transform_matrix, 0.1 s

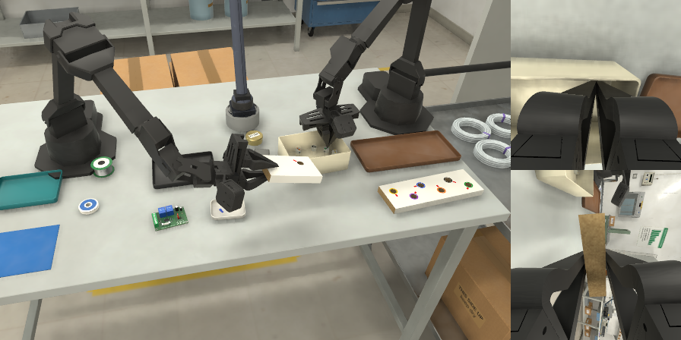R 385 -4 986, -9 96 -25, -11 24 96, 17. L 189 200 878, -1 8 -100, -6 99 8, 0. Camera 1032 -176 1562, -74 15 -65, 20 98 0
right matrix: -0.990 -0.111 -0.091 0.385 -0.116 0.243 0.963 -0.004 -0.084 0.964 -0.253 0.986; gripper: 0.017
left matrix: -0.998 -0.058 -0.012 0.189 -0.059 0.995 0.084 0.200 0.007 0.084 -0.996 0.878; gripper: 0.000

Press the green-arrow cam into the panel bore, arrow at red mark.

right matrix: -0.990 -0.110 -0.092 0.385 -0.116 0.244 0.963 -0.004 -0.083 0.964 -0.254 0.986; gripper: 0.007
left matrix: -0.998 -0.059 -0.011 0.189 -0.060 0.995 0.083 0.199 0.006 0.084 -0.996 0.878
